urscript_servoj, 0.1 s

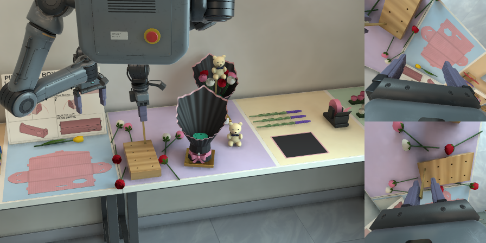R joints 67 -1 -118 81 -62 -19 69, 344 23 171, 1 -4 -100, -97 -25 0, 30. L joints -19 27 -33 130 51 -104 30, 255 212 262, 0 0 -100, -64 77 0, 94. Torso joints 659. Base. Camera -1530 -168 1227, 87 1 -50, 2 -100 1
servoj([1.1779, -0.0174, -2.0535, 1.4053, -1.0837, -0.3284, 1.1972]) # right
rq_move(175) # right
servoj([-0.3329, 0.4683, -0.5703, 2.2636, 0.8895, -1.8070, 0.5214]) # left
rq_move(0) # left
set_torso([0.659])
set_base([0.000, 0.000, 0.0000])

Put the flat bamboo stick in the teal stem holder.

rq_move(255) # right
set_base([0.000, 0.000, -0.0003])
